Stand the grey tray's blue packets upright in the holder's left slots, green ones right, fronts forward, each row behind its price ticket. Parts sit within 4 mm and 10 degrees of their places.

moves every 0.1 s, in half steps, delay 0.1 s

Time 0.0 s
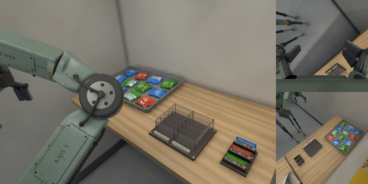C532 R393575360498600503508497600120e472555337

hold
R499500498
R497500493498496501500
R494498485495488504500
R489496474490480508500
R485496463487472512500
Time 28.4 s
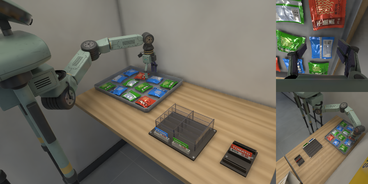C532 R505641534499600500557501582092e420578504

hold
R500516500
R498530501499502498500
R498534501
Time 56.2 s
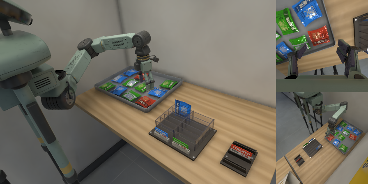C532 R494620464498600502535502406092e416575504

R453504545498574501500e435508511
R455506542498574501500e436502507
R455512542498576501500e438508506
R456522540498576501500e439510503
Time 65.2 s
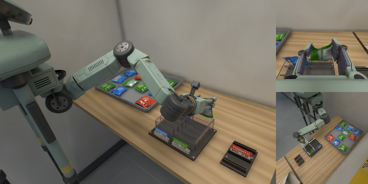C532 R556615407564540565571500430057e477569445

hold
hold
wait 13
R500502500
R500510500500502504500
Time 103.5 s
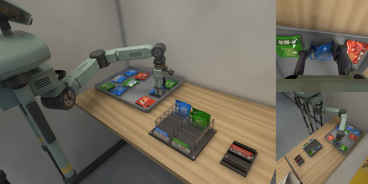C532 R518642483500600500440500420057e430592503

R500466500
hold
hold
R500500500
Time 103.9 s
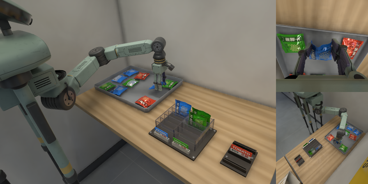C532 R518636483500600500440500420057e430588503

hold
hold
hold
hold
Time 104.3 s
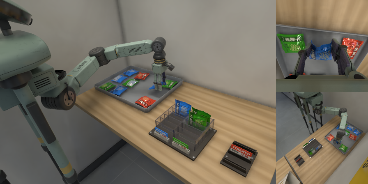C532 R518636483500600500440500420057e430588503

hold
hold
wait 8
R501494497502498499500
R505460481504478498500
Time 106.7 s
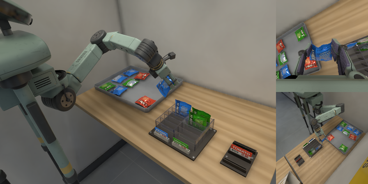C532 R526606437546575547547524415057e447561483

R516498403504466446500
R522512416503472449500
R526530431504478451500
R525546466508488462500
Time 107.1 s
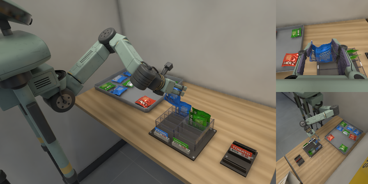C532 R530607421558556559568506427057e459558470

R519550499514496475500
R510532513
R503514507503500497500
R500500500
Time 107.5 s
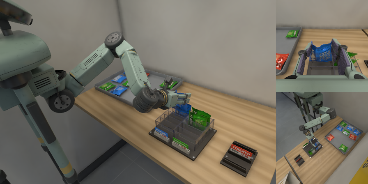C532 R533615419564542564571500430057e467562461

hold
hold
hold
hold
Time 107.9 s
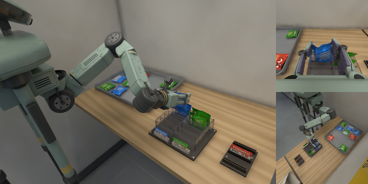C532 R533615419564542564571500430057e467562462

hold
hold
hold
hold
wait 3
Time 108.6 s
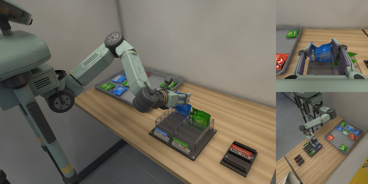C532 R533615419564543564571500430057e467562462

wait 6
R500510500503500497500
R497520499504500494500
R497526499506500493500
R497526499506498493500
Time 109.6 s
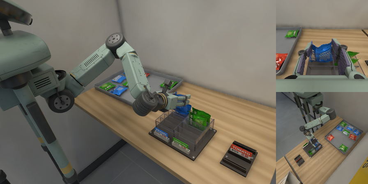C532 R533619419565539565571499430057e468564460

R497532499
R497536497
R495540498
R493538499501502502500
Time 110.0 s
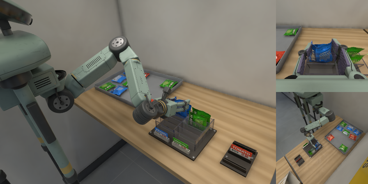C532 R532625419565536567572499430057e471567459

R493530499
R496518500501500502513
R496508502
R495502504500500500529
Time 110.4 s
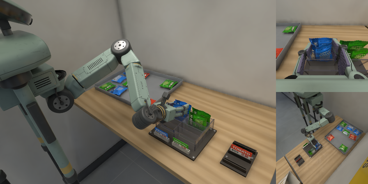C532 R531630419565537566571500430062e472570458

hold
R499500503501500502500
hold
hold
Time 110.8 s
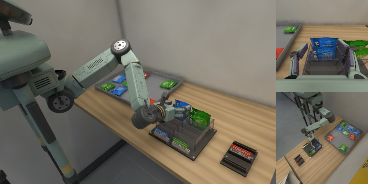C532 R531630419565537567571501430086e472570459

hold
hold
hold
hold
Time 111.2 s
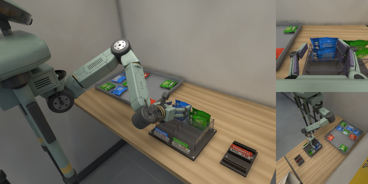C532 R531630419565537567571501430086e472570459

hold
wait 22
R489494489
R480490478
R476486473
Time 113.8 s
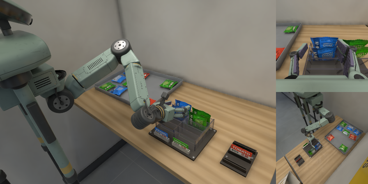C532 R529630418565537566571501430086e472570458

R476482477499500503500
R478454494489500511500
R483428516480500519500
R491442558473498524500
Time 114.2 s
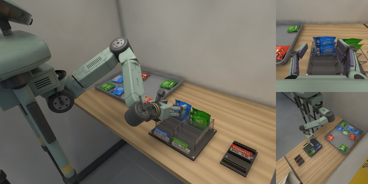C532 R524623415563543564571501430086e471568458

R499474593469498525500
R505500613469498524500
R504508617470496523500
R504510617470496523500
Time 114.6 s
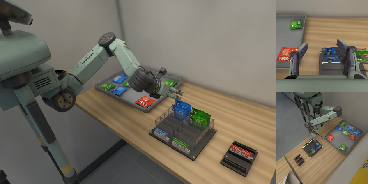C532 R524618437550569552572499431086e450567484

R504508611470496523500
R504508615470494523500
R503508613472496522500
R504508615471496525500
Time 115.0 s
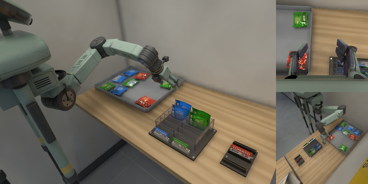C532 R525619458537584538575497433086e438573495

R504508611471496525500
R504508611473494524500
R503508613473494524500
R504512611473494524500
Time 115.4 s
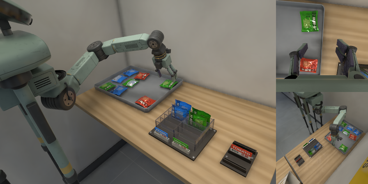C532 R526621482520596520577497437086e431579501

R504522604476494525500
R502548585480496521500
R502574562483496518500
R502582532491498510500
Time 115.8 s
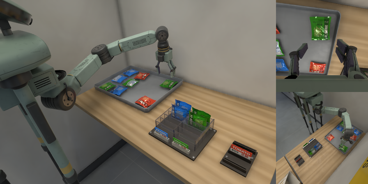C532 R527628502503600503580499439086e436584499

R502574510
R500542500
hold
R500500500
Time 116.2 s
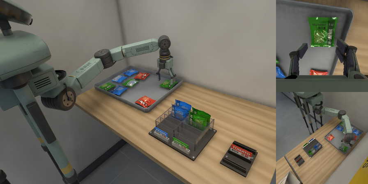C532 R527641504499600500580500440086e438591500

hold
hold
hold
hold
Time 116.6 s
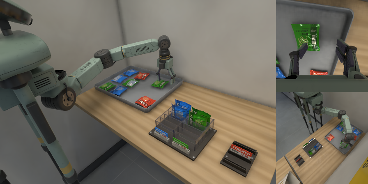C532 R527640504500600500580500440086e438591500

R469500508500500500509
R438500517e440512529
R430498520e428510529
R446500516
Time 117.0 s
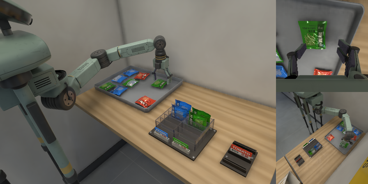C532 R519640507500600501580500440095e432592503

R471500508
R488500503498500501500
hold
hold
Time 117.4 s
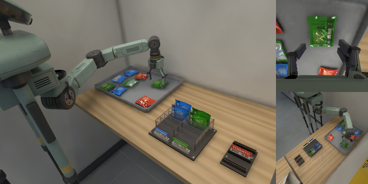C532 R514640508500600500580500440095e424593506

R500516500
R501530502
R501534502
R500526500
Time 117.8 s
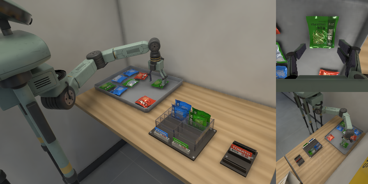C532 R514644508500600500580500440095e424594506

R499524498
R500522500
R501516502
R500510500
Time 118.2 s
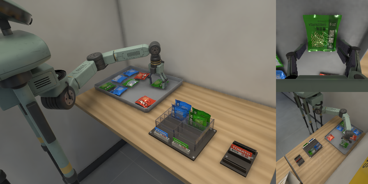C532 R514649508500600500580500440095e424597506

R500506500
hold
hold
R500500500500500500461
hold
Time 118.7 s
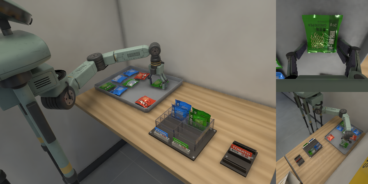C532 R514650508500600500580500440095e424597506

hold
hold
hold
hold
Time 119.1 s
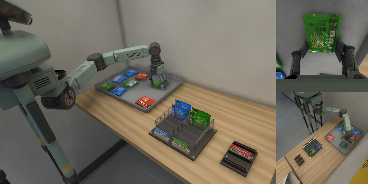C532 R514650508500600500580500440076e424597506

hold
hold
hold
hold
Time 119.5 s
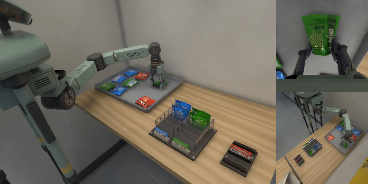C532 R514650508500600500580500440057e424597506

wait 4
R500496500
R500486500
R500468500
R500454500
R500444500
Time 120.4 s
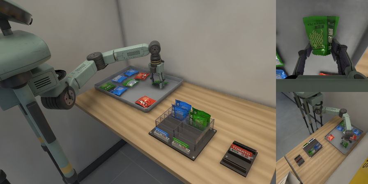C532 R514647508500600500580500440057e424596506

R500446500
R500464500
hold
R500500500
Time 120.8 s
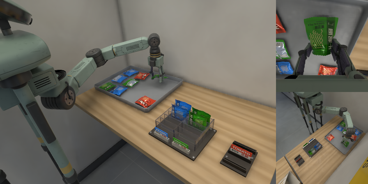C532 R514636508500600500580500440057e424590505

hold
hold
hold
hold
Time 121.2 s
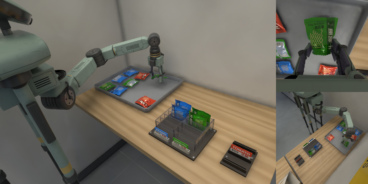C532 R514636508500600500580500440057e424590505

hold
hold
hold
hold
hold
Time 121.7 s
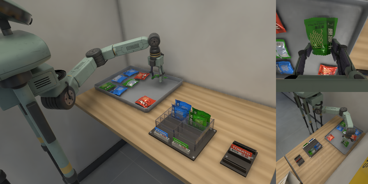C532 R514636508500600500580500440057e424590505

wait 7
R505470476500530500500
R513440452502558499500e517460489
R518422439507572495500e509440485
R516424439510574494500
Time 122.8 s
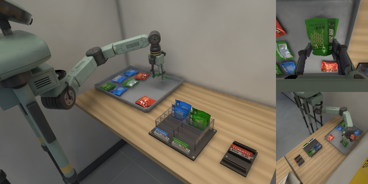C532 R515631504500600500566500425057e426587504

R518428439516574491500
R519434434520574490500
R520444427524572490500
R520456423525570492500
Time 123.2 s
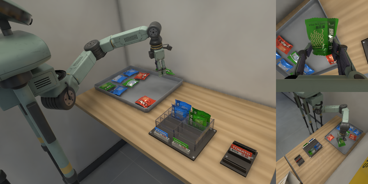C532 R518615490509599510519508402057e427577501

R520468416528570495500
R520480412529570497500
R522488407532570500500e536490481
R521496409533566502500e543496478
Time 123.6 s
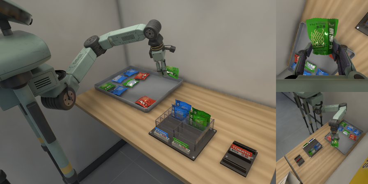C532 R523608473521595522469528409057e430571498

R521498409536566503500e545490473
R521496407539566506500
R521494407540564508500
R521496409541560509500
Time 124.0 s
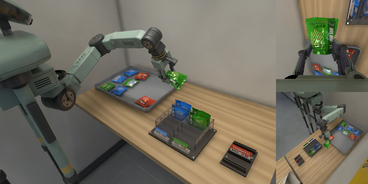C532 R527607453533588534431547445057e440568492

R521496407546560512500
R521494407547558513500e561478436
R521494407547556515500e562486434
R521496409548554517500e567502432
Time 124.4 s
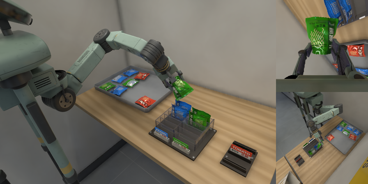C532 R531606434543578545414550496057e451561480

R521496407552554518500e565498422
R519496410553550519500e553484414
R521496409554548521500e545474404
R521498409554542521500e543480398
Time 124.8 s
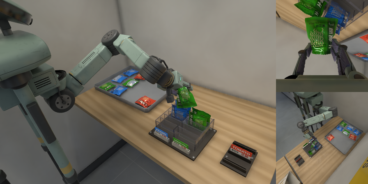C532 R535605414553566553416530545056e464559463

R526514416547532515500
R531532429538520504500
R528548467526510494500
R522552500515504490500
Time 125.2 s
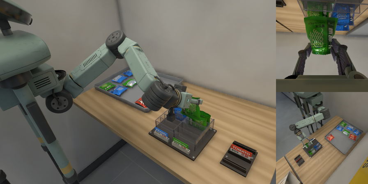C532 R541608397560552561428502569056e473558443

R512534513
R504512505501500497500
R500502500
hold
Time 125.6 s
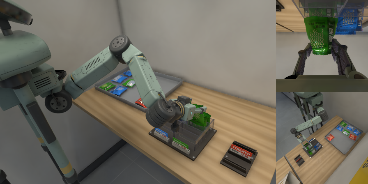C532 R544615397563544564429500570056e475561439

hold
hold
hold
hold
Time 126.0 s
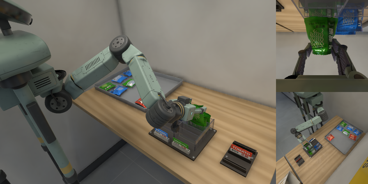C532 R544615397563544564429500570056e475561439

hold
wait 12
R501510502497500499500
R499520503495498498500
R499526503495498498500
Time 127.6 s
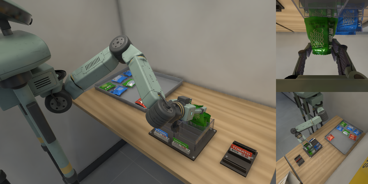C532 R544616397563544564429501570056e476562440

R498528501495498498500
R500530500
R499534498500500500500
R500536496503502503500
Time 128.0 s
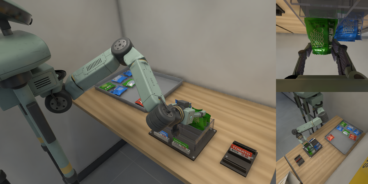C532 R543622398563546563428504569056e477565440

R501536493
R502526495502502504500
R502518495502502504513
R504508494
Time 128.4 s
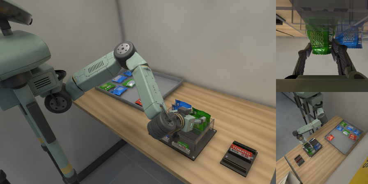C532 R544629396563546563429501570056e479568438

R504504494501500502528
R503500497499498498500
R500500500498498496500
hold
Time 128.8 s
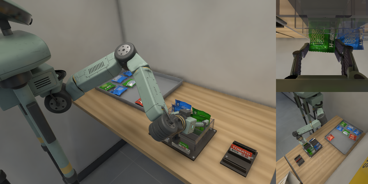C532 R544630395563545563428501570084e480569437

hold
hold
hold
hold
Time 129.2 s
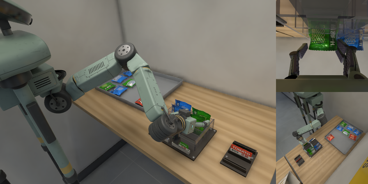C532 R544630396563545563428502570086e480569437

hold
hold
hold
hold
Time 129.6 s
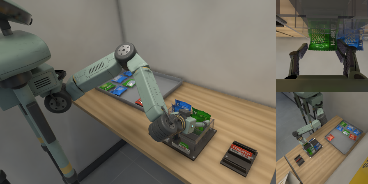C532 R544630396563545563428502570086e479569437

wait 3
R491494489
R481490480
R474488474
R475482476496500502500
R473456492489500509500e487480521
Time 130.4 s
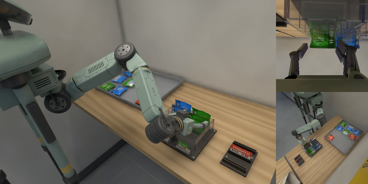C532 R541628392563545563428502570086e480569435

R469432515482500518500
R465444553479500522500
R464470586477500522506
R462496604477498522500
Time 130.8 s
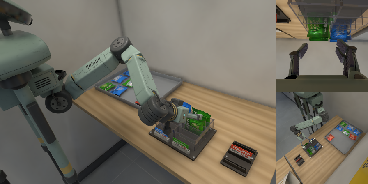C532 R535617395558558557428502570086e474562445

R464504603477498522500e438508618
R465506594478498520500e438516607
R469504588476492516500e437520595
R473504576471472503500
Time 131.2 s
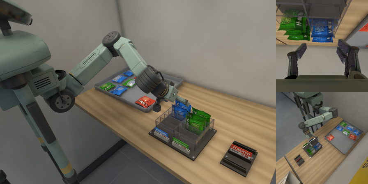C532 R526617418546577545427503569092e458563474

R478504567463452489500
R477502561459440484500
R477502561459436484500
R477502561462434487500
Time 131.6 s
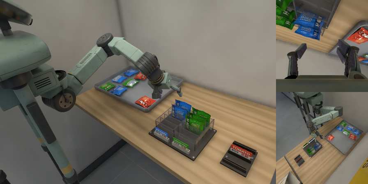C532 R522618431538584538412521542092e450568484

R479504560463434489500
R479504560466434490500e458534541
R479502560467432492500
R477502561467430494500
